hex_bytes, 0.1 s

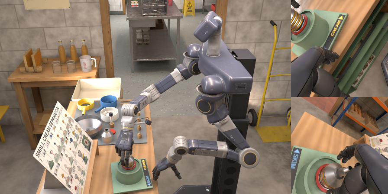R -106 964 1105, 0 100 -1, -24 -1 -97, 72, tips 15 3 125, 24 90 126, 6 90 125, -10 40 66, -21 39 59. L 93 1055 1068, 23 97 -6, 90 -23 -37, 96, tips 15 12 123, 21 -106 124, 4 -106 125, -13 -107 122, -28 -104 102. Base. Camera 1093, -1 49 87, 100 2 0

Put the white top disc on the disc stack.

7FE7F07558008008003FF800800800800800800800800800800800800800800800800800800800800800000800800800800800800800800800800800800800800800800800800
